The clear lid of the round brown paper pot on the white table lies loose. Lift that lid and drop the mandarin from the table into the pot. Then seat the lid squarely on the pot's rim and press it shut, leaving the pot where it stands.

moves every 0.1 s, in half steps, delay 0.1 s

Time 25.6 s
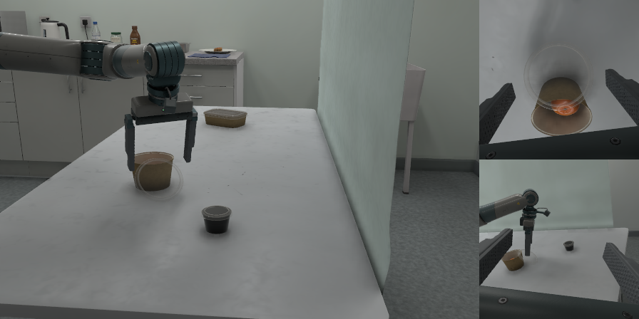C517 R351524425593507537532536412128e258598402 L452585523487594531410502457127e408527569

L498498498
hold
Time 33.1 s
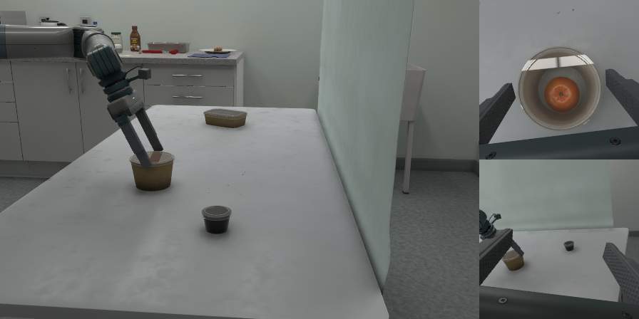C517 R351524425593507537532536412128e258598402 L445588547542591498496500400128e382519625

L502474500
hold
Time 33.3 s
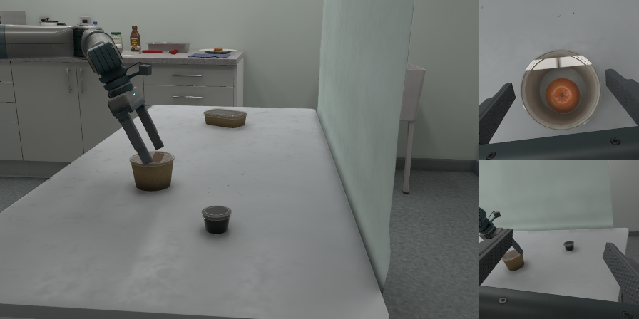C517 R351524425593507537532536412128e258598402 L445585547542591498496500400128e382518625

hold
L498496500
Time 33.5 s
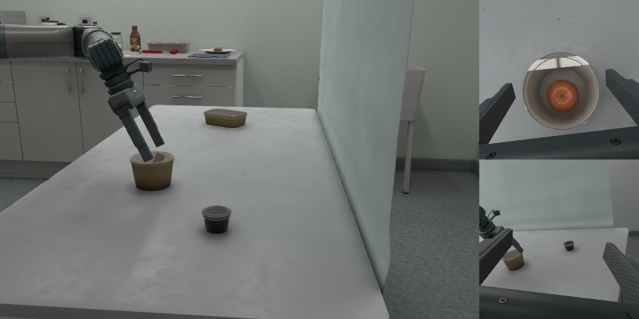C517 R351524425593507537532536412128e258598402 L446584547542591498496500400128e382518625

hold
hold
L498496500500500500464
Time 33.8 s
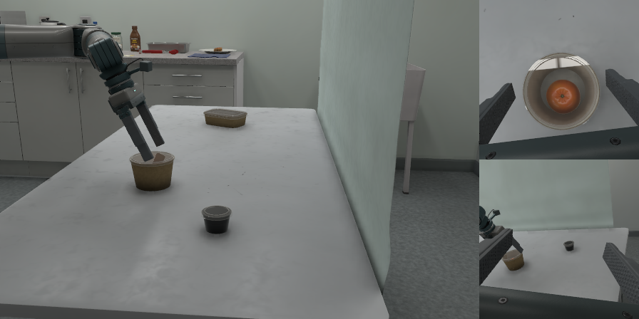C517 R351524425593507537532536412128e258598402 L446584547542591498496500400128e382518625

hold
hold
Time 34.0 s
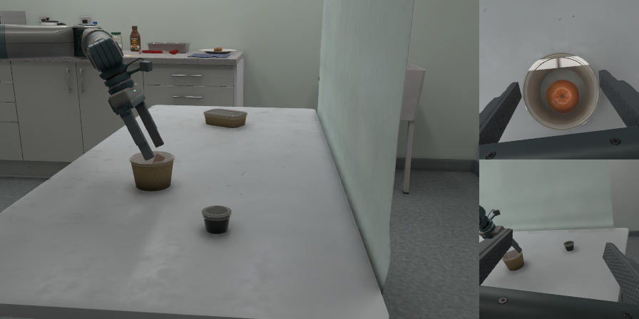C517 R351524425593507537532536412128e258598402 L446584547542591498496500400095e382518625

hold
L498504500
L498514498500502502500
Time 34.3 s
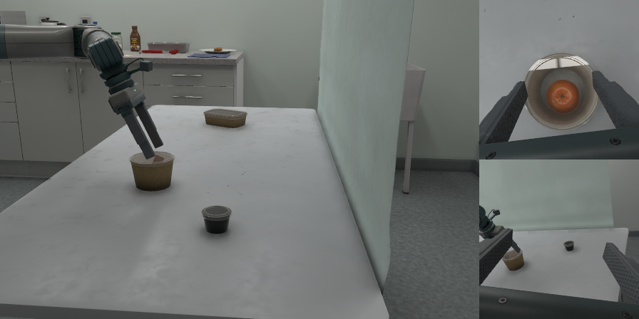C517 R351524425593507537532536412128e258598402 L446584547541591498496500400092e382518625

L498524498
L498528498
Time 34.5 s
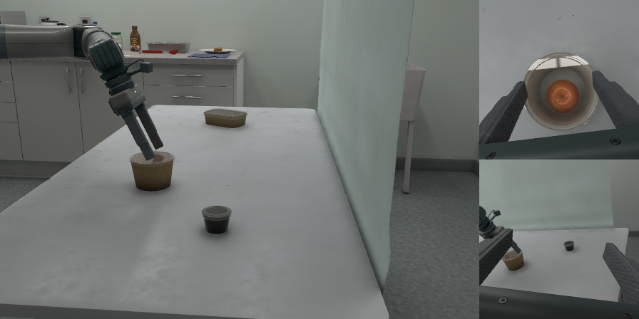C517 R351524425593507537532536412128e258598402 L446585547541591498495500400092e382518625

L498528498
L498538500
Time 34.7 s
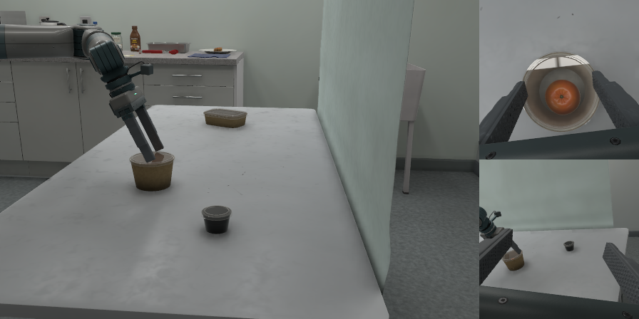C517 R351524425593507537533536412128e258598402 L446586546541591498495500400092e382519625

L498546500
L498554500
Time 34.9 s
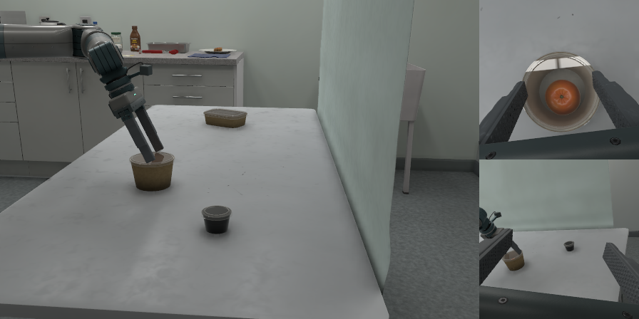C517 R350524425593507537533536412128e258598402 L446586546542591498495500400092e382519625

L498560500
hold
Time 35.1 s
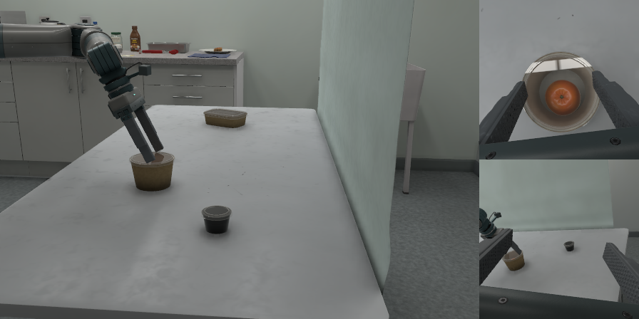C517 R350524425593507537533536413128e258598402 L446586546543590498495500400092e382519625

L500560500501500506500
hold
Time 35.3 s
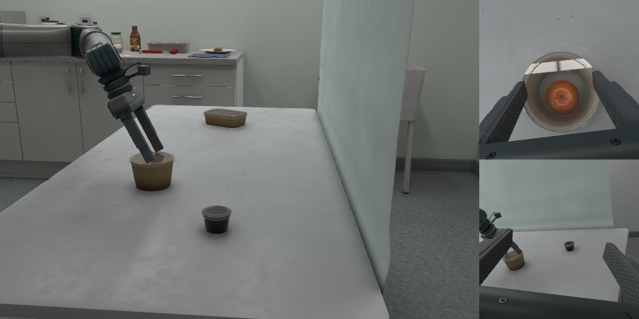C517 R350524425593507537533536413128e258598402 L446586546544590498495500400092e382519625

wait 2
L498540500
L498518500
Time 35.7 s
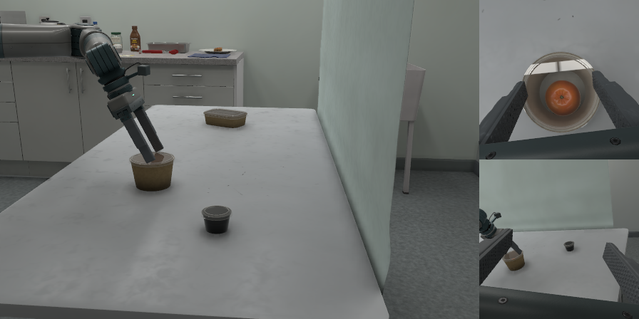C517 R349524425593507537533536413128e258599402 L446586546544590498495500400092e382519625

L494484499
L488448500501500506536
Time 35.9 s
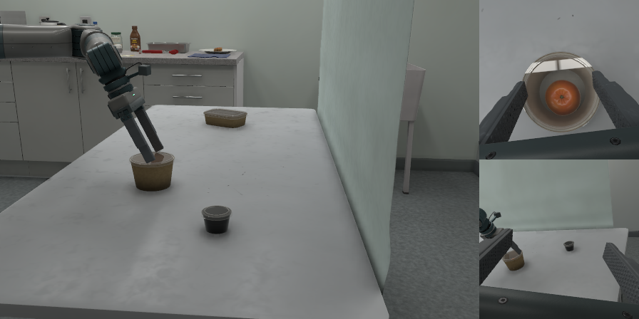C517 R350524425593507537532536412128e258599402 L446586546543590498495500400092e382519624

L476406500
L463368501
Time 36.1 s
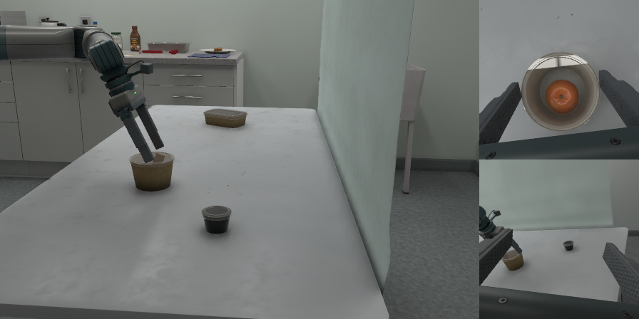C517 R352525425593508537532536412128e258599402 L446584546541591499495501400125e383519624

L453358502
L455368502
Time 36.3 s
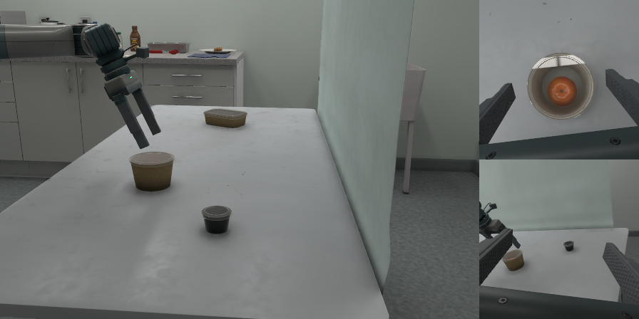C517 R351524425593507537532536412128e258598402 L443573546541591498495500400128e382517625

L463394503
L471420503500500500500
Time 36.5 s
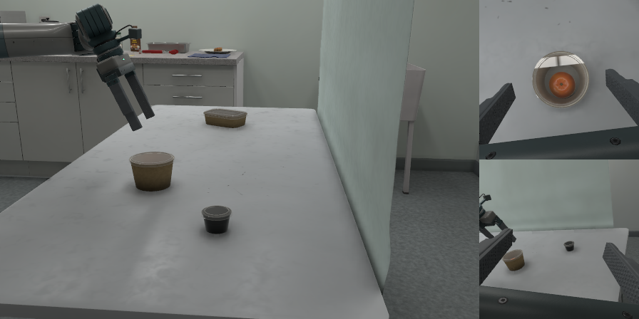C517 R351524426593507537533536412128e258598402 L439562546541591498495500400128e381516625

L482450501
hold
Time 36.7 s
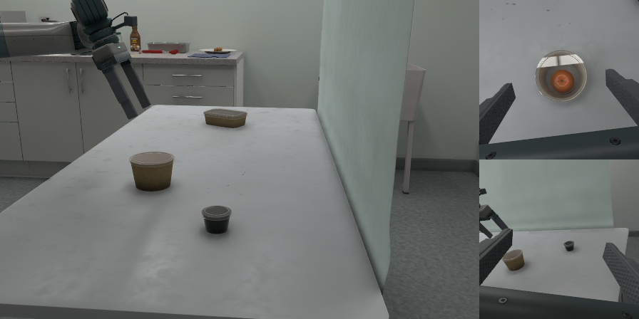C517 R351524426592507537533536412128e258598402 L437556547541591498495500400128e381515625

hold
hold
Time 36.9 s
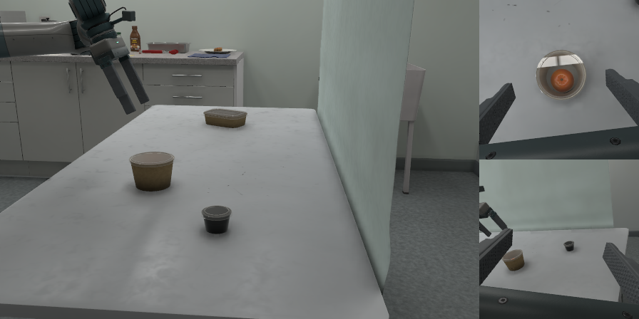C517 R351524426592507537533536412128e258598402 L437554547541591498495500400128e382515625

hold
hold
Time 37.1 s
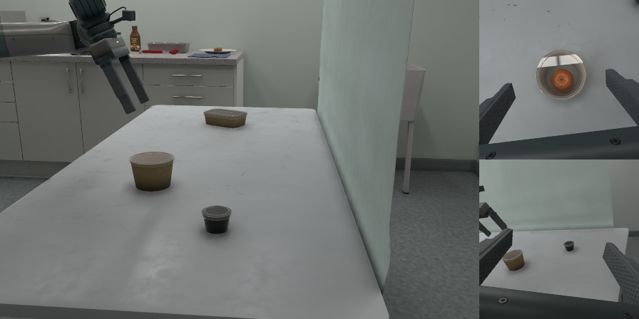C517 R351524426592507537532536412128e258598402 L437554547541591498495500400128e382515625

hold
hold
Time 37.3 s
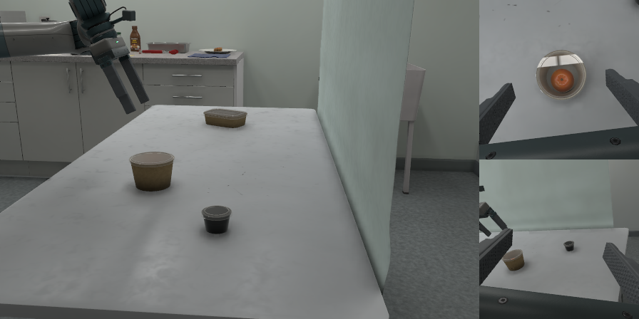C517 R351524426592507537532536412128e258598402 L437554547541591498495500400128e382515625

hold
hold
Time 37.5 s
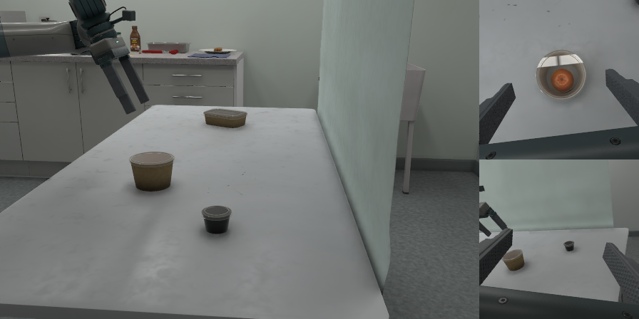C517 R351524426592507537532536412128e258598402 L437554547541591498495500400128e382515625

hold
hold
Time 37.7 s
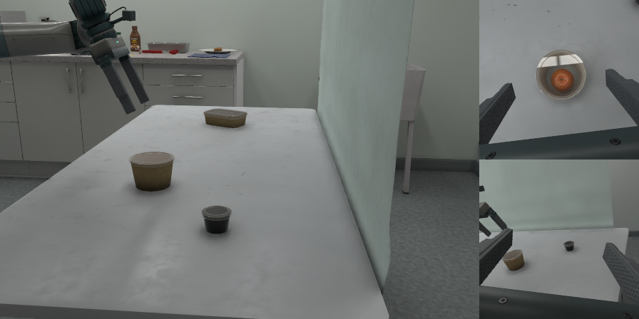C517 R351524426592507537532536412128e258598402 L437554547541591498495500400128e382515625

done
